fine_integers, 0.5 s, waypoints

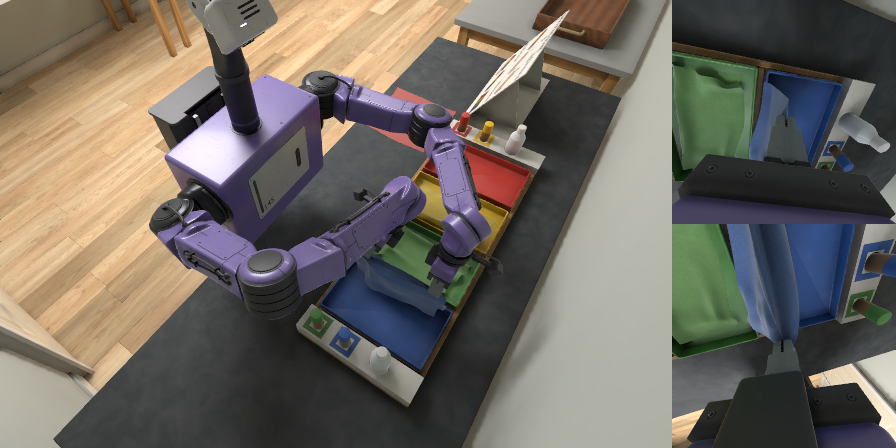R 369 7 947, -24 -20 -95, 4 -98 19, 2. L 554 4 947, -1 -21 -98, -1 -98 21, 2. Base. Camera 600 -436 1800, -33 45 -83, 83 56 -3
36853,693,94667,29215,243,-3630,203,55406,439,94747,29290,-112,-73,151,0,0,0

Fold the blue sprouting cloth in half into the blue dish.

36817,-2400,93454,29200,237,-3659,0,55444,-2569,93531,29281,-123,-38,0,22,0,5
